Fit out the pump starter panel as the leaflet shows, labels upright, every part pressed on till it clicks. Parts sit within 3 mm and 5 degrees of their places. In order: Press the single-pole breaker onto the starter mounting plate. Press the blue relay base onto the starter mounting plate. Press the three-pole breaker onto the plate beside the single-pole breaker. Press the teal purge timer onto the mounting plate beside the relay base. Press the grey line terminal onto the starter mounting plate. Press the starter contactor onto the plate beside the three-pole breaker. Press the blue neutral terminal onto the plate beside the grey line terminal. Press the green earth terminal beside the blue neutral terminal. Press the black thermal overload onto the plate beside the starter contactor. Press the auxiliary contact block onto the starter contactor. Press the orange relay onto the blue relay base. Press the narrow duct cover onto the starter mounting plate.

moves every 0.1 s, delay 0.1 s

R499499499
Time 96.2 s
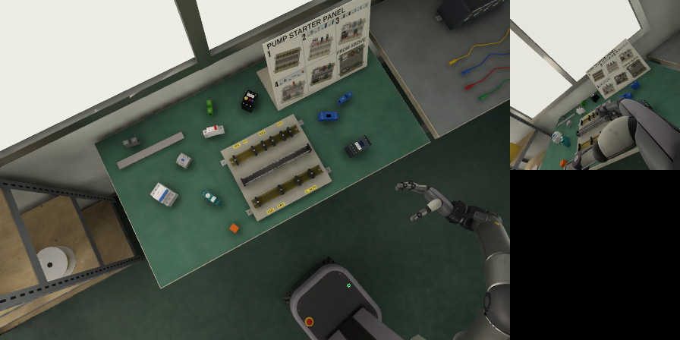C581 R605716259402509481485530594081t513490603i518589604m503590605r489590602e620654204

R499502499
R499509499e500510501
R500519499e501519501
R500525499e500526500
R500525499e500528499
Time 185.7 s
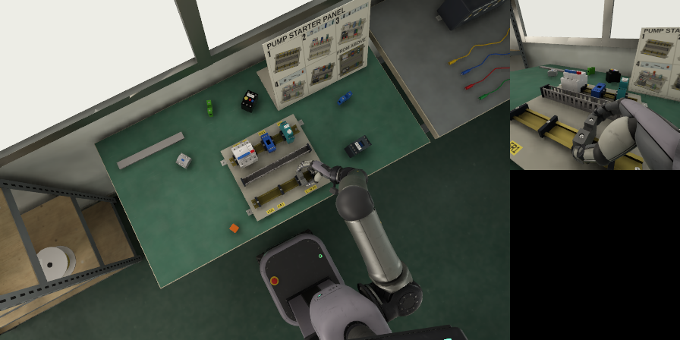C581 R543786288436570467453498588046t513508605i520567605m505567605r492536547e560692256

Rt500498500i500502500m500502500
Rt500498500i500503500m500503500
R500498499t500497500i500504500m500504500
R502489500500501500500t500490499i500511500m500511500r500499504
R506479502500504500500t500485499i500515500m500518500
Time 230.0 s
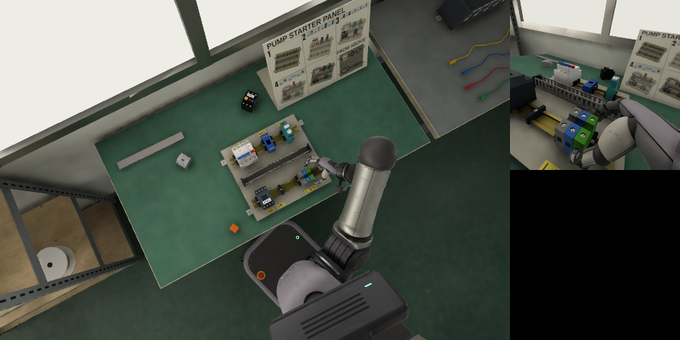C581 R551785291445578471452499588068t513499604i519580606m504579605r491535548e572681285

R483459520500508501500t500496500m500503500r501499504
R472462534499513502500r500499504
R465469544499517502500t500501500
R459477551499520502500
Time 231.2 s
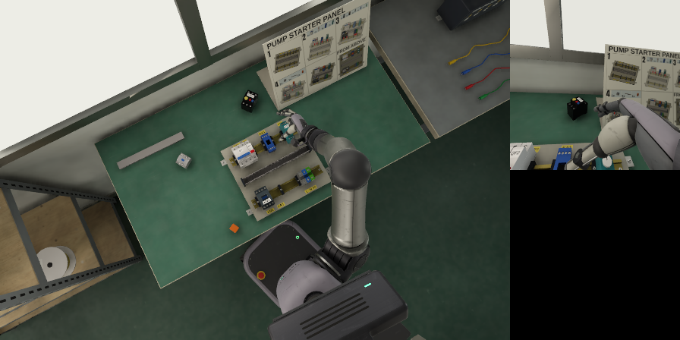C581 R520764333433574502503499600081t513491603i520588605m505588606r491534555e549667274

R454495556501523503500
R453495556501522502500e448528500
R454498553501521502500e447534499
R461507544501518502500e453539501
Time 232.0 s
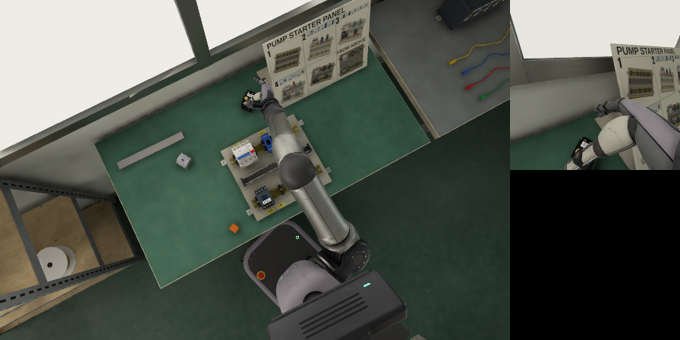C581 R495766364436571530542500591081t513491603i520588605m505588606r491534555e523685276

R499524499
R500516498
R500509499
R501505499
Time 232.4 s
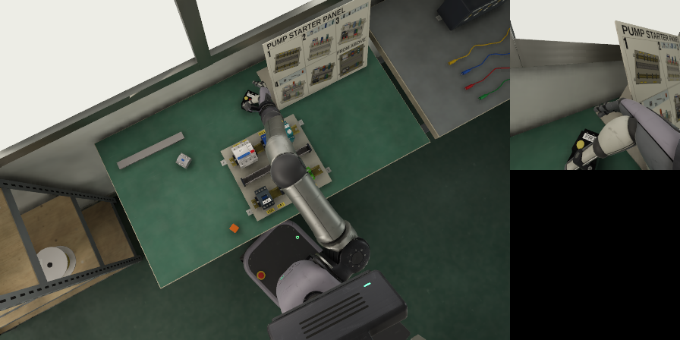C581 R494775365436571531544500590081t513491603i520588605m505588606r491534555e519693278

hold
hold
hold
hold
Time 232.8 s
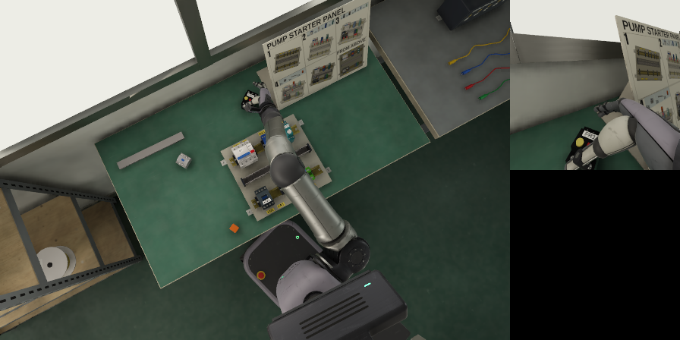C581 R495776365436571531544500590081t513491603i520588605m505588606r491534555e519694278

R500508498
R500517498
R500524498500499500500
R500525498
R500522498
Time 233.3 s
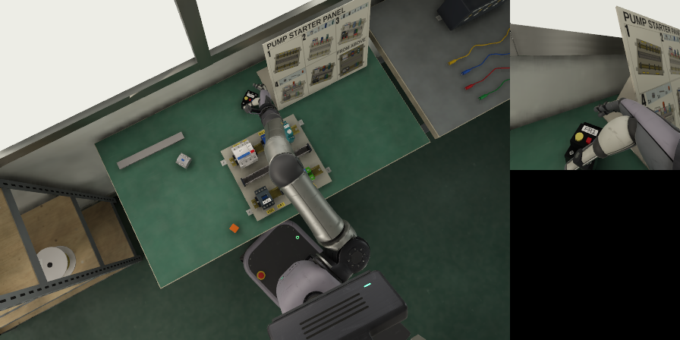C581 R495781365436571531543500590081t513491603i520588605m505588606r491534555e518698279

R500518498500499500500
R500511498
hold
hold
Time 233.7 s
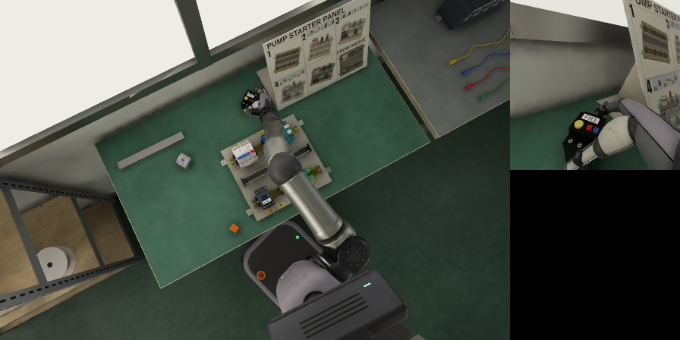C581 R495787365436571530542500591081t513491603i520588605m505588606r491534555e518703280

hold
hold
Rt500505501i500494501m500496500
hold
Ri500495500m500496500
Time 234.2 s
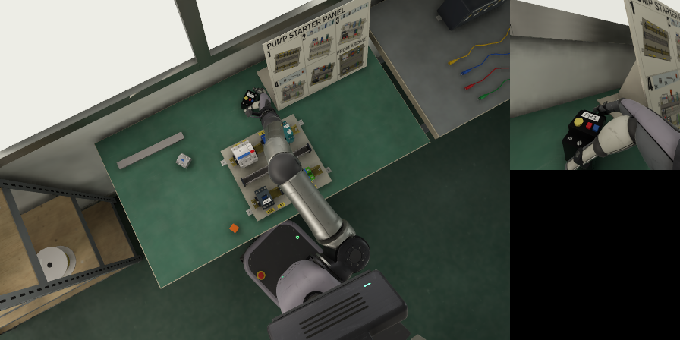C581 R495788365436571530542500591080t513493604i519584606m505586606r491534555e518703281

Rt500498500i500496500m500496500
Ri500496500m500496500
Ri501496500m500496500
Ri501496500m500495500
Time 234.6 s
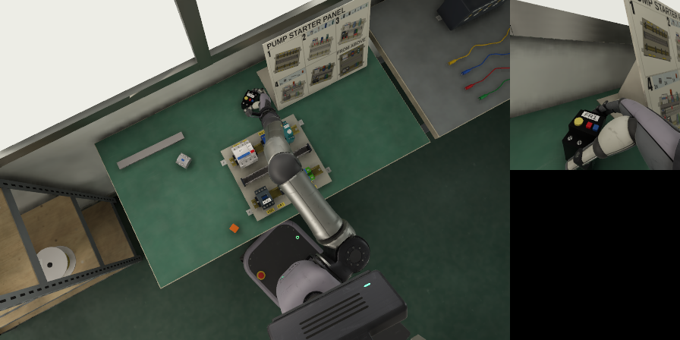C581 R495788365436571530542500591075t513493604i519579606m505581605r491534555e518703281

Ri500501500m500495500
Rm500495500
Rm500495500
Rt500507502i500497500m500498500
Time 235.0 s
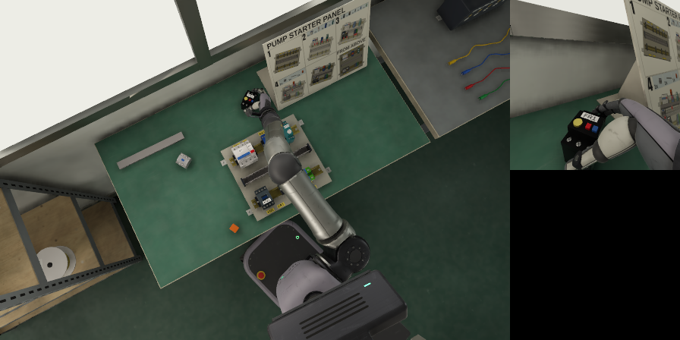C581 R495788365436571530542500591073t513492604i520579606m505576606r491534555e518703281

Rt500515503i500493500m500496499r500500498
Rt500523503i500489500m500493499
Rt500521502i499490501m500490499r500500497
R500493499t500519500i499489500m500488498
